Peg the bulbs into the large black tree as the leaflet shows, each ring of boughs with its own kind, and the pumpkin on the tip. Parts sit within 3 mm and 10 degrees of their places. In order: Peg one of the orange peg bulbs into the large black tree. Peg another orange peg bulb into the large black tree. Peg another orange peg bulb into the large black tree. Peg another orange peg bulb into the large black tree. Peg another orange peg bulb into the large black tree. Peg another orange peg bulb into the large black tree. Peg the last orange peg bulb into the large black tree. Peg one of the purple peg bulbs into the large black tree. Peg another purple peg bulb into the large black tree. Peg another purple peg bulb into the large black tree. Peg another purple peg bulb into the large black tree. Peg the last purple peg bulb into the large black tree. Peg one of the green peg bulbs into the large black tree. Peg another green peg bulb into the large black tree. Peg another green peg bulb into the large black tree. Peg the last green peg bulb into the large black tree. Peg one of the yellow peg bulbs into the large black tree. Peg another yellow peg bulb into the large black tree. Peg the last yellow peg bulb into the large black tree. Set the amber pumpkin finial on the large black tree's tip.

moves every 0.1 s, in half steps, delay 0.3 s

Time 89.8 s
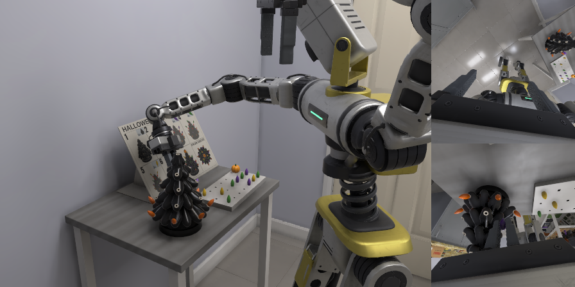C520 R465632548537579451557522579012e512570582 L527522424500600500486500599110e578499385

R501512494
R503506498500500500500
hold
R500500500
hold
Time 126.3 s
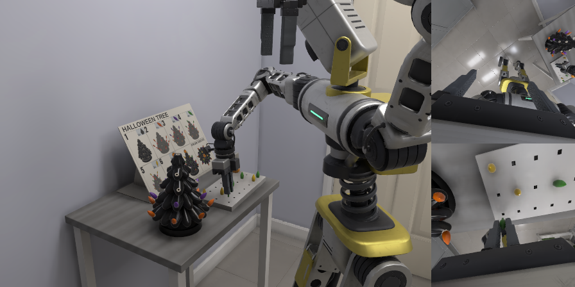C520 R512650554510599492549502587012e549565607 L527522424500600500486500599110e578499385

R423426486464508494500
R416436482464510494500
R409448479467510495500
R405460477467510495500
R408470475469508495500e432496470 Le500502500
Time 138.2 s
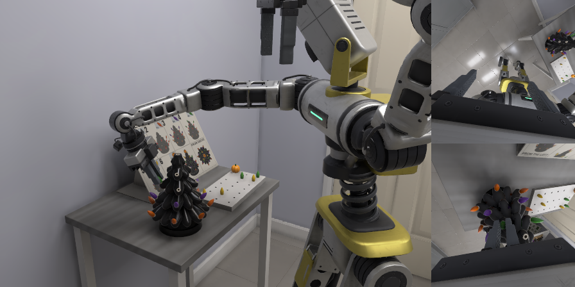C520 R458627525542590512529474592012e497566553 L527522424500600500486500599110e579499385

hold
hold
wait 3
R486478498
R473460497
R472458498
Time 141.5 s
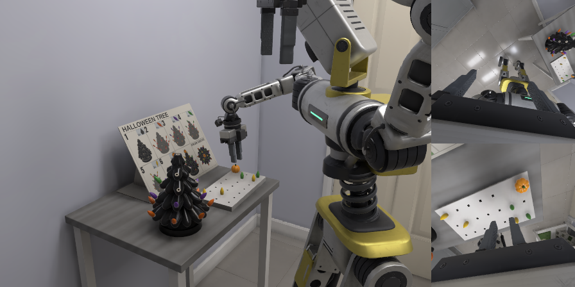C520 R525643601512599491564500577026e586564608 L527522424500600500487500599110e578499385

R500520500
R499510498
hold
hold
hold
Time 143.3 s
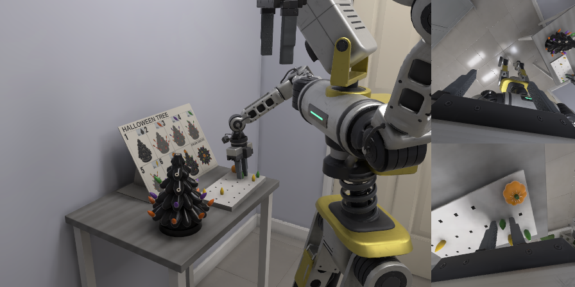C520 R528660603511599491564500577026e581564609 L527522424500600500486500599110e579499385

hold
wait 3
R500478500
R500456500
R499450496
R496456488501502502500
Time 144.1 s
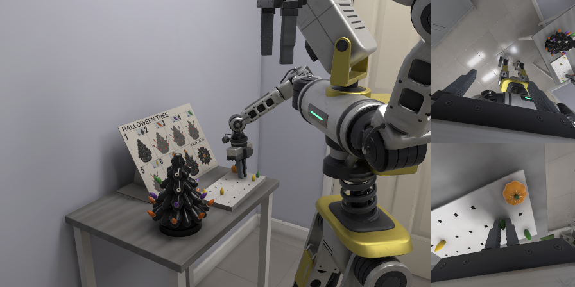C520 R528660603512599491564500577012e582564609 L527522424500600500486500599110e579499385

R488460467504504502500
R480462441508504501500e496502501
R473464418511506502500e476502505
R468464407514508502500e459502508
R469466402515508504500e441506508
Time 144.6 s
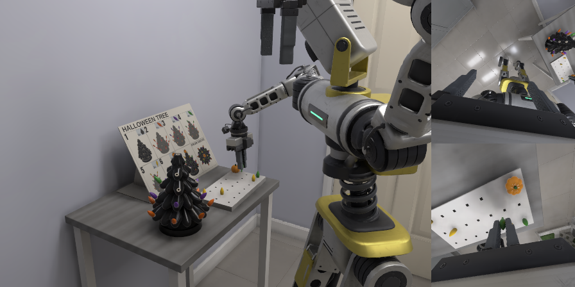C520 R527648598510599493565499576012e586563608 L527522424500600500486500599110e579499385

R466468401515510504500
R466468401515510504500
R466468401515510504500
R466470401515510504500
R464470402515510504500
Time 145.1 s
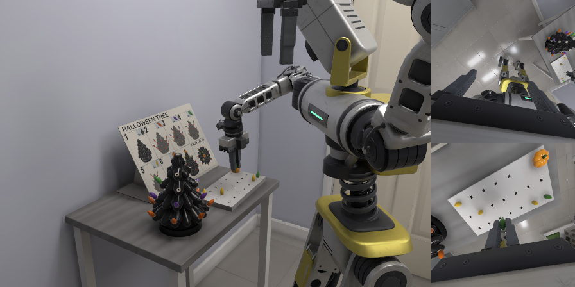C520 R518638573507600506571490570012e568564610 L527522424500600500486500599110e579499385

R463470401517508503500
R462470402518508504500e353486426
R457472403516510506500e367482411
R456472404515510504500e383482399
R454472405515510504500
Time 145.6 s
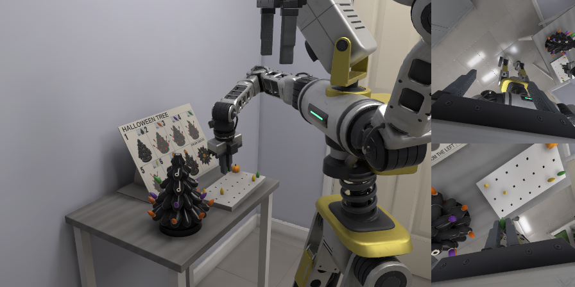C520 R508630547505598522576482562012e530562598 L527522424500600500487500599110e579499385

R451472407516508506500
R445474409515508504500e430474383
R436476415515508504500e446458381
R427480429514508505500e463456386
R421488446514506505500e477472406
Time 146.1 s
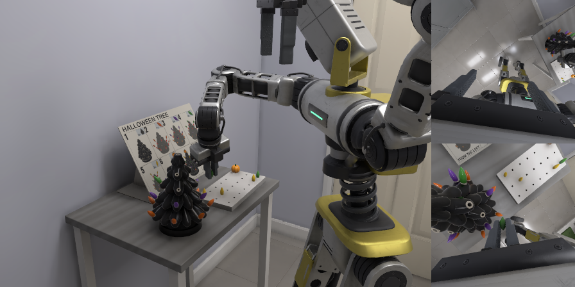C520 R497623524503594535582477553012e507559575 L527522424500600500486500599110e579499385

R429496467508504504500e486492436
R445506485504502502500
R468514501
R489520508
R499516508
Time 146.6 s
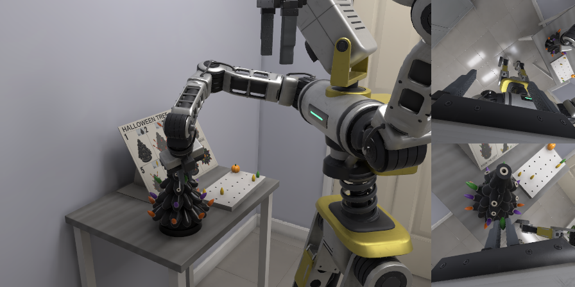C520 R477619507504589546586474543012e497552547 L527522424500600500487500599110e579499385

R501508504
hold
hold
hold
hold
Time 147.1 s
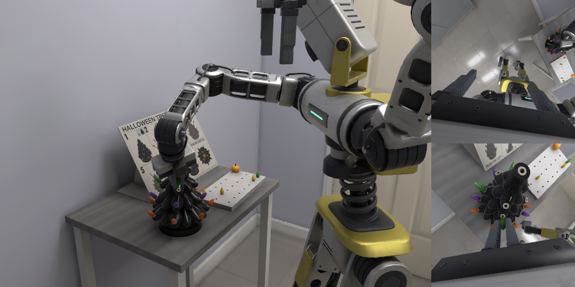C520 R474622508503588546586474544012e497553547 L527522424500600500486500599110e579499385

hold
R501506502
R502512503
R502512503
R501510504
R499510506
R500512507
R500514510
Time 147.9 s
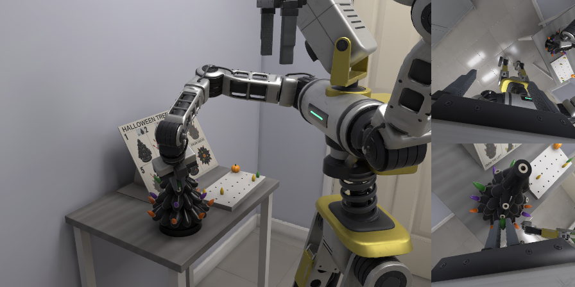C520 R474624509503588547586474544012e497554548 L527522424500600500486500599110e579499385

R500514510
R500510507
R500504503
hold
hold
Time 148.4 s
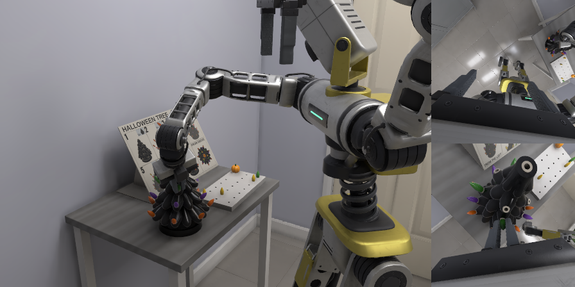C520 R474627511503588546586474544012e497556549 L527522424500600500486500599110e579499385

R498502501500500500514
hold
hold
R500500500
hold
hold
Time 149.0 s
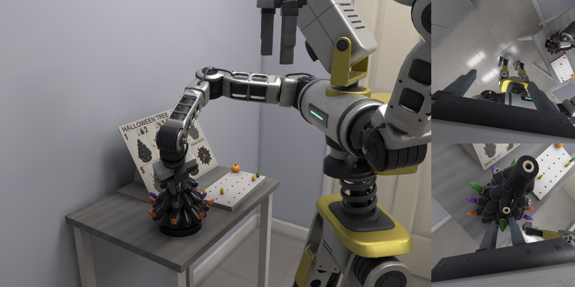C520 R474628511503588547586474544026e497556549 L527522424500600500487500599110e579499385

hold
R501478484
R503456470
R503446463
R507450468499500498500
R519458492496498498500e506464501
R533468518494498499500e513456532
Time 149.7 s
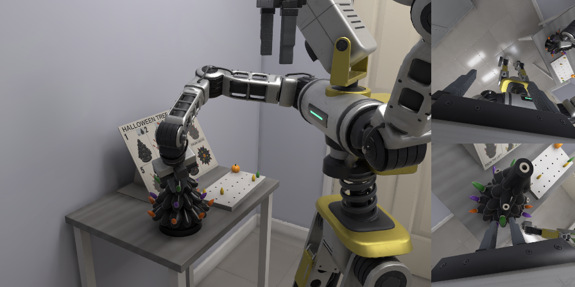C520 R474623508503589546586474544026e497554547 L527522424500600500486500599110e579499385

R549478548490498497500e521466571
R562486569485496493500e531484601
R567498583483496493500e544496619
R566508585480494492500
R563516588480494492500
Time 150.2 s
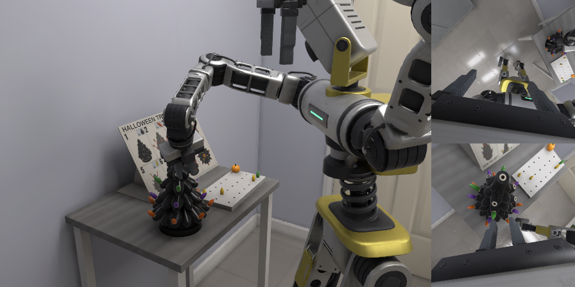C520 R483613511504591541585475547026e501545559 L527522424500600500487500599110e579499385

R561522589481494491500
R559526588481494491500
R557530587480494492500
R559532588483494493500
R559532588483494493500
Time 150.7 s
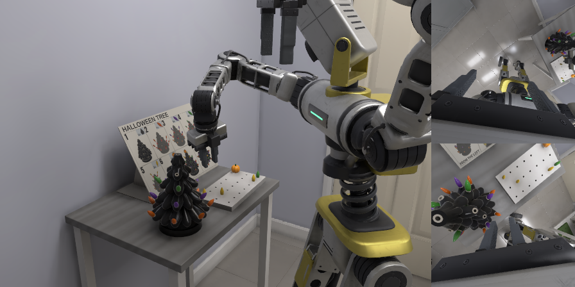C520 R500616534508597524580479556026e521551591 L527522424500600500487500599110e579499385

R556534588481494491500
R553536587480496492500
R553538587481494494500
R553538587483494493500
R553538587483494493500
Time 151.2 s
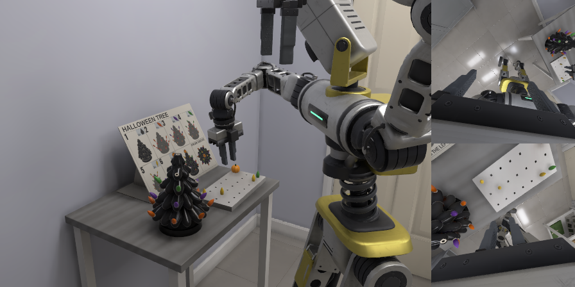C520 R514624555513599508576485563026e551562607 L527522424500600500486500599110e579499385

R550540587483494493500e600522485
R550540587483494493500e583518482
R552540586481494494500e560512481
R552542586483494493500e547502486
R551542584484494494500e527500490
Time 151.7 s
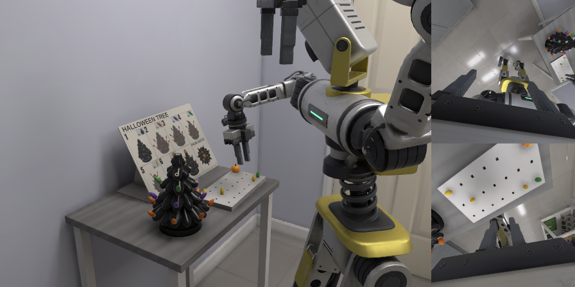C520 R528634578519598491572492569026e585570608 L527522424500600500487500599110e579499385

R543536573489494495500e515502494
R534532557493496497500e509504496
R520526535
R509520516
R501512504
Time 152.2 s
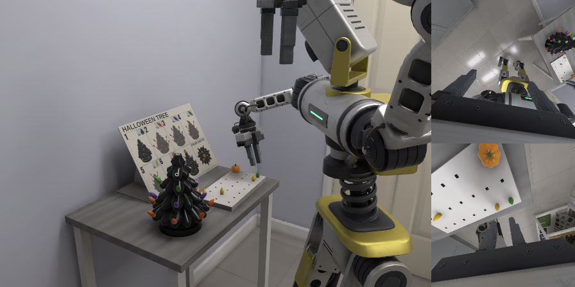C520 R542645600525594477569500573026e596572604 L527522424500600500487500599110e579499385

R498506501
R500502500
hold
hold
hold
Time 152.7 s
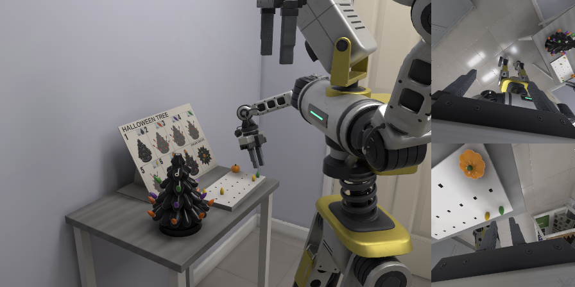C520 R545650605525594476568500573026e596572604 L527522424500600500486500599110e579499385

hold
R500522500
R500544500
R498546501
R498534501e485510503
R499520498e493512500
R500510500
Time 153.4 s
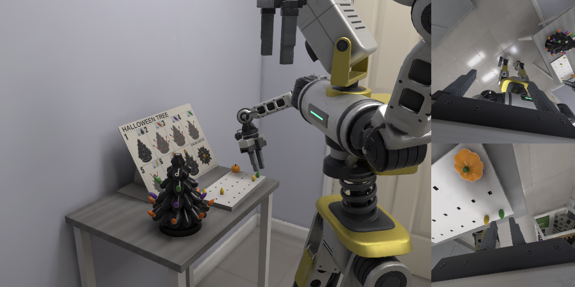C520 R545654605526594476568500573026e595572605 L527522424500600500486500599110e579499385

R500504500
hold
hold
R500500500500500500474
hold
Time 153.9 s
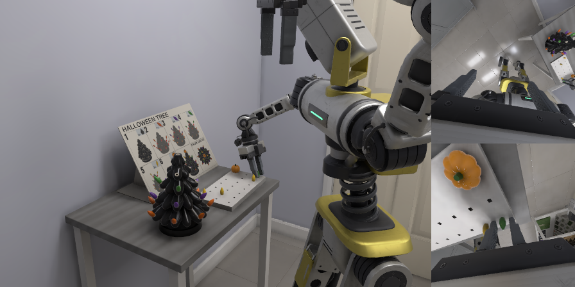C520 R545660605525594476568500573026e593574605 L527522424500600500486500599110e579499385

hold
hold
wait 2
R500480500
R500460500
R499454498
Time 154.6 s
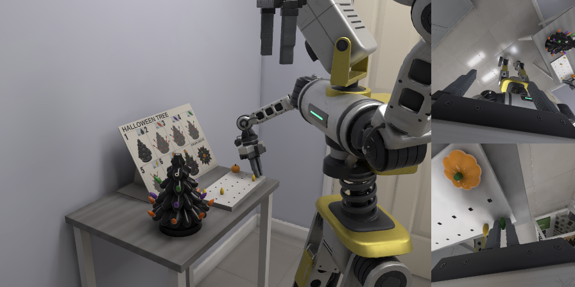C520 R545660605525594476568500573012e593574605 L527522424500600500486500599110e579499385

R491458494500498500500
R471464484501496504500e494500502
R449470470501492509500e482504506
R429472460502488513500e465504510
R416472452503486515500e453498514
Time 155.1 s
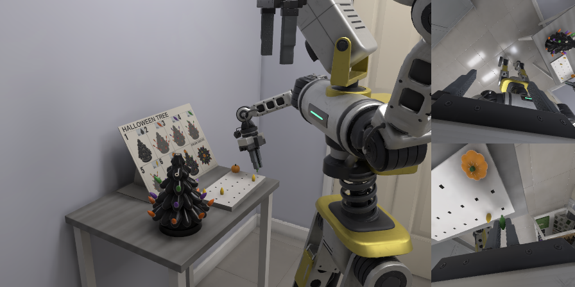C520 R542649603524594477567501574012e595572605 L527522424500600500486500599110e579499385

R411472445504484519500e448498513
R414472441502484520500e451500511
R420472437502484520500
R425470431504482519500
R431468424504482519500
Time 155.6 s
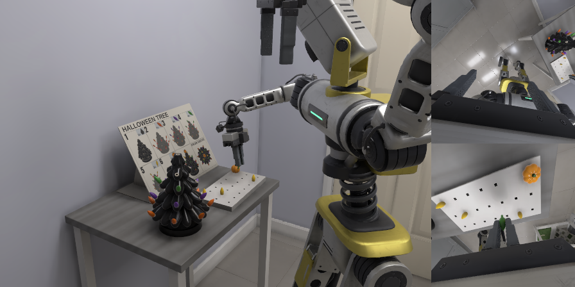C520 R520641590513598482556507582012e583572608 L527522424500600500486500599110e579499385

R437468420502484520500
R445468414502484520500
R453466411502482520500
R461466408504482519500
R467466406503484518500
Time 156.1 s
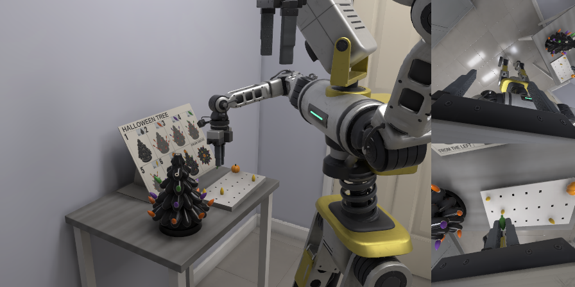C520 R504634572499599487542512590012e570568610 L527522424500600500486500599110e579499385

R474464403501484519500
R480466401502482520500
R484468403503484518500e420462471
R486472409503486515500
R487478428501492512500
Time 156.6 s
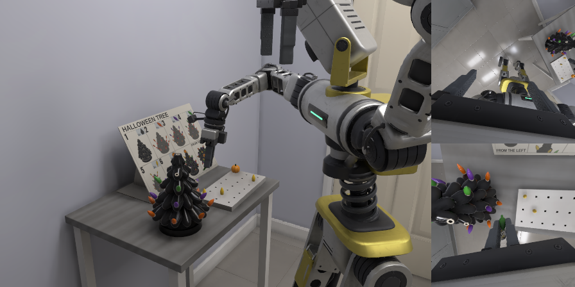C520 R494624544482598489523515596012e548561607 L527522424500600500486500599110e579499385

R491490447499496506500
R493502470
R495512489
R496512498
hold
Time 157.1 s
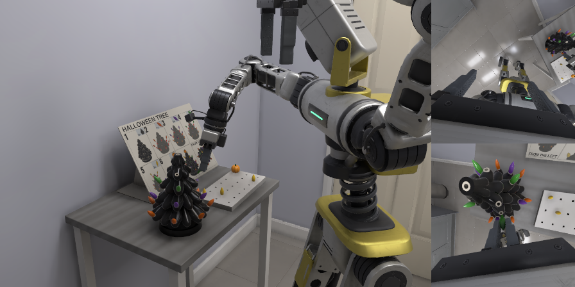C520 R491619527474596489515515598012e533554600 L527522424500600500486500599110e579499385

hold
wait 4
R503510500
R507518500
R504516499
R499510498
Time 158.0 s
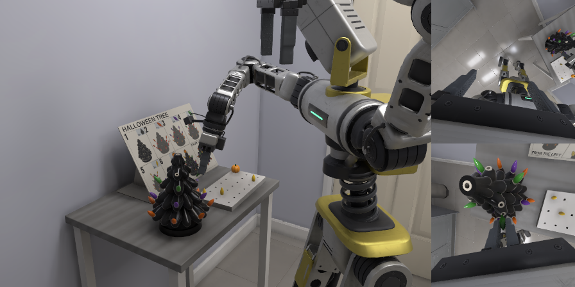C520 R491622527474596489515515598012e531554598 L527522424500600500486500599110e579499385

R494510499
R493514500
R490516500500498500500
R489514498
R494510499
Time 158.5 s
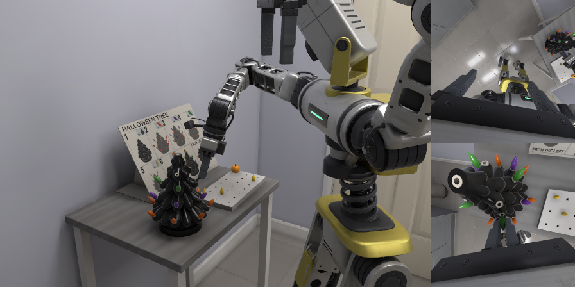C520 R490625527474596489515515598012e530555598 L527522424500600500486500599110e579499385

hold
R500500500
hold
R500500500500500500514
hold
hold
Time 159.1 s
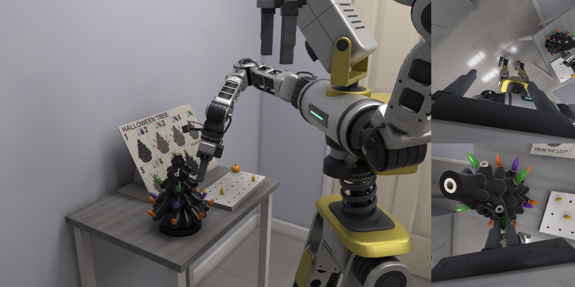C520 R489628527474596488514516598012e529556597 L527522424500600500486500599110e579499385

hold
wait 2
R513480501
R527460503
R530458503
R520468508502500499500
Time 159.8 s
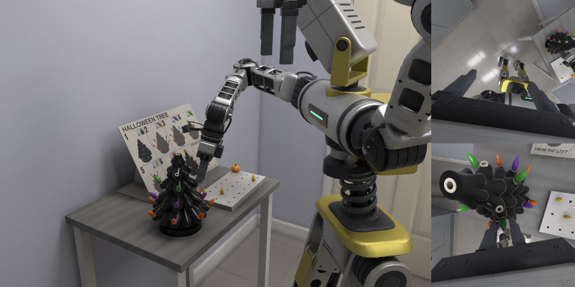C520 R490626527474596488514516598026e530555598 L527522424500600500486500599110e579499385

R504482526501502494500
R491494549500502490500
R479508574504502485500
R475522592505504479500
R480540596505504477500
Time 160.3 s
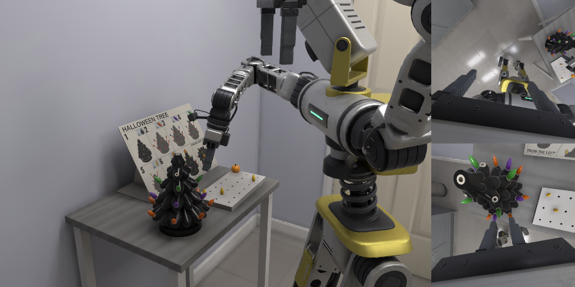C520 R494619531477597489515515598026e535555601 L527522424500600500486500599110e579499385

R489558591507504475500
R501572583507504475500e504506499
R508580573505504477500e494508499
R512580561505504479500e486512495
R512576548506504481500
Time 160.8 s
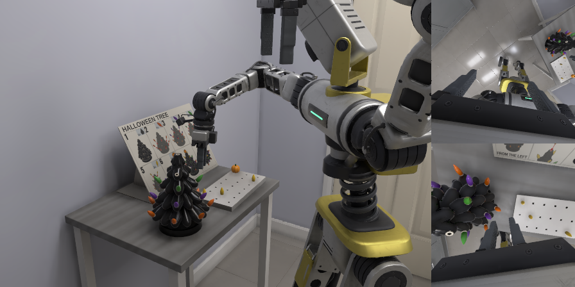C520 R489629554496600493520507598026e544559605 L527522424500600500486500599110e579499385

R508558529503502488500
R504540512
R501524504
hold
R500502500
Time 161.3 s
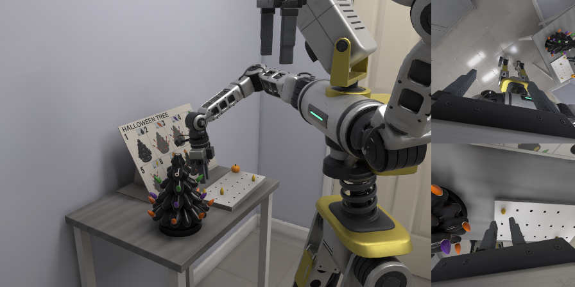C520 R492648567513599496524500597026e540562604 L527522424500600500487500599110e579499386

R499500498
hold
hold
R500500500
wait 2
R500522500
R498544501e484516492 Le500498500
R500546503e484518492
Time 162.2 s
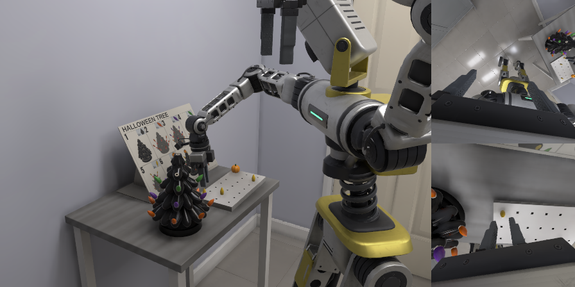C520 R492650567512599497524500597026e539562603 L527522424500600500486500599110e578499386

R498536501
R500522500
R502510499
R500502500
hold
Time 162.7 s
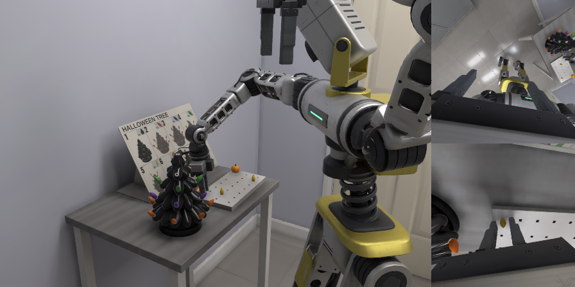C520 R492660567513599497524500597026e536565601 L527522424500600500486500599110e579499386

R500500500502500499474
hold
R500500500500500500500
hold
hold
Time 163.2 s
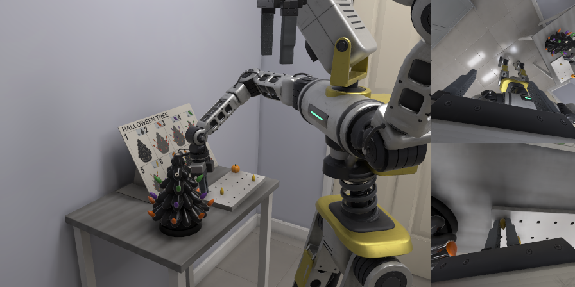C520 R492660567513599497524500597012e535565601 L527522424500600500486500599110e579499386

hold
R500480500
R500456500
R498440494498502504500
R496434488494504509500
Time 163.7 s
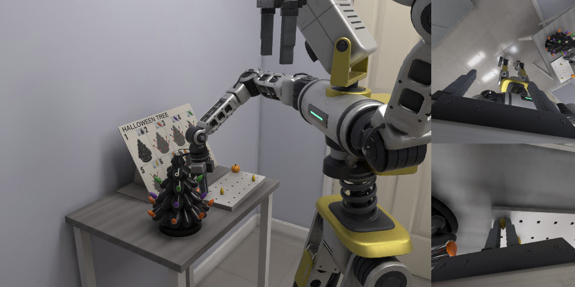C520 R492659567513599497524500597012e536565602 L527522424500600500486500599110e579499386

R491422477488506518500
R488410467483506524500
R487404458481508528500
R485406449481508528500
R487410441481508528500
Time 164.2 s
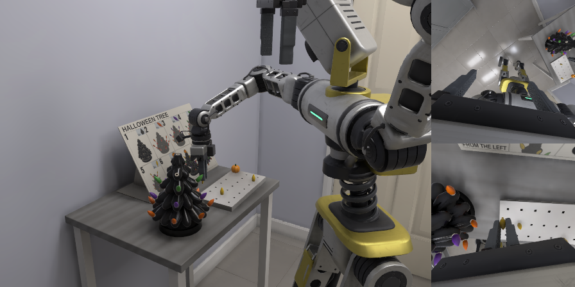C520 R490641564502600491526508596012e545563605 L527522424500600500486500599110e579499386

R488416432479508530500
R491428423479508530500
R492442417481506526500
R493460426485504521500
R494478440491504514500
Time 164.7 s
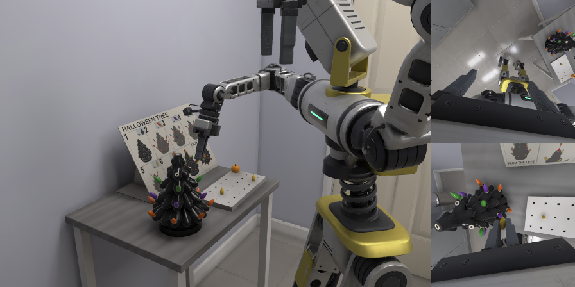C520 R487617548474593475528532590012e556563608 L527522424500600500486500599110e579499386

R493496463495502506500
R493510483
R495512494498500501500
R498506497
hold
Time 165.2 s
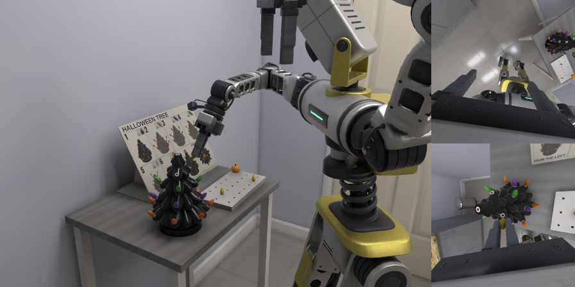C520 R485611533461586468526544586012e551561607 L527522424500600500486500599110e579499386

hold
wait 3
R499506498
R500510497
R499510496
R498510497
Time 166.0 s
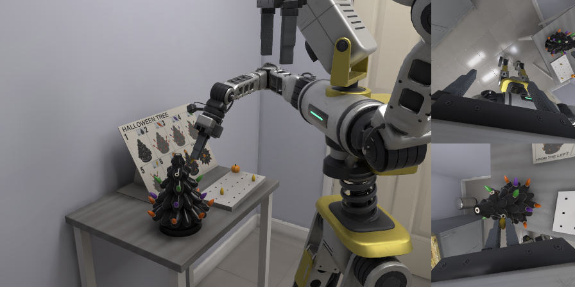C520 R485612532460586467526545586012e550562607 L527522424500600500486500599110e579499386

R495510496
R493512497
R490514497
R489514495
R495510496
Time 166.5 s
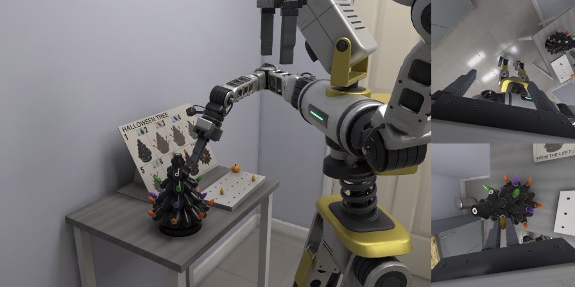C520 R484615531460586467526544586012e548562607 L527522424500600500486500599110e579499386

hold
hold
R500502500500500500514
hold
hold
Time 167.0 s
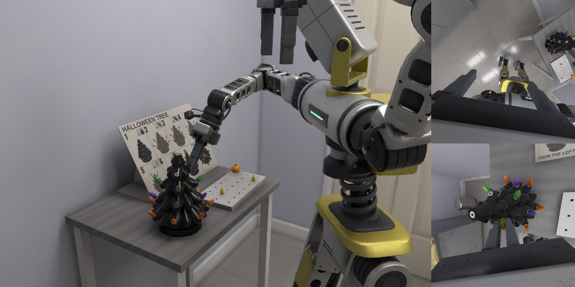C520 R482617530460586467526545586012e547562606 L527522424500600500486500599110e579499386

hold
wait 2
R512480506
R521462512
R525460514
R521470515502500499500
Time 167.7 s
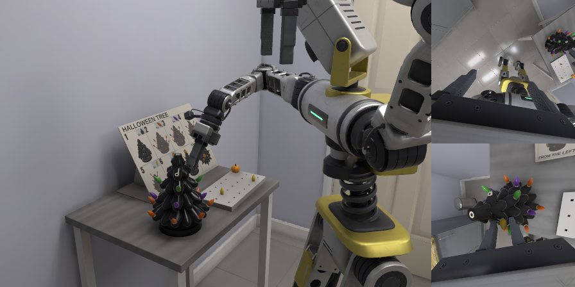C520 R482617530460586467526545586026e547562606 L527522424500600500486500599110e579499386

R513490525502498496500
R510512537505496494500
R511534556512496489500
R511550571517494483500
R519562575520492480500
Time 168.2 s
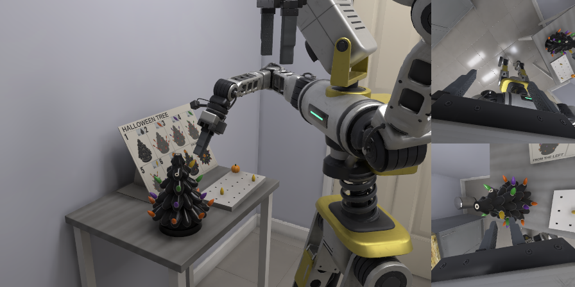C520 R488610536462587468525543587026e556563609 L527522424500600500486500599110e579499386

R525568573522492479500
R535572569522492479500
R540576562522492479500
R545578556521490478500
R546576551522490479500
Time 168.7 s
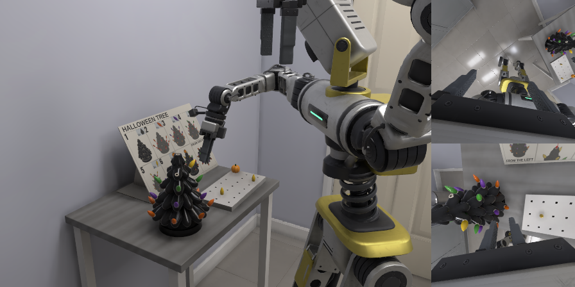C520 R493625554478596481525524594026e561564609 L527522424500600500486500599110e579499386

R543568543517494483500
R536558533513496488500
R522542521509496491500
R510528507
R501516502
